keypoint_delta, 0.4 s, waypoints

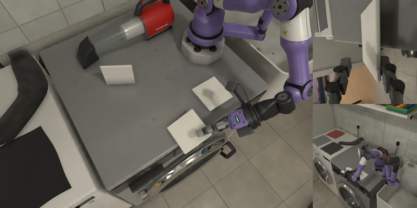R 119 571 211, -84 52 -16, 46 84 30, 38. Camera 615, -2 88 47, 100 2 0

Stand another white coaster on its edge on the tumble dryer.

R499499499517531512482467489
